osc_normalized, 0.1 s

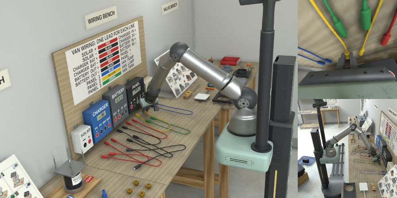R 679 -178 30, 48 -32 -82, 54 84 0, 13. Base. Camera -273 1567 951, 43 -81 -39, -90 -44 -8

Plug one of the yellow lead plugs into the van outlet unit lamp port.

[-0.024, -0.071, 0.067, -0.001, -0.002, 0.085, 0.99, 0.000, 0.000, 0.000]
